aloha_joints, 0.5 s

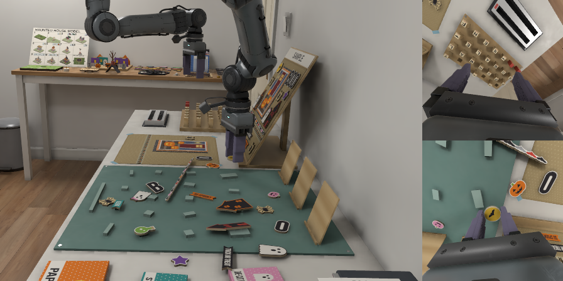R joints 8 54 -58 100 -47 -42 114, 246 -300 855, 0 0 -100, 17 99 0, 36. L joints 0 0 2 101 0 -101 -2, 430 259 993, 0 0 -100, 0 100 0, 94. Torso joints 739. Base. Camera -387 -1173 1214, 52 81 -29, 85 -53 4
[-0.004, 0.000, 0.033, 1.769, -0.002, -1.766, -0.031, 1.00, 0.133, 0.947, -1.014, 1.738, -0.815, -0.737, 1.986, 0.38, 0.739, 0.000, 0.000, 0.000]

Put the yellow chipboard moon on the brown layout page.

[-0.004, 0.000, 0.034, 1.768, -0.002, -1.764, -0.032, 1.00, 0.372, 0.640, -1.194, 1.615, -0.998, -0.866, 1.481, 0.33, 0.739, 0.000, 0.000, 0.000]
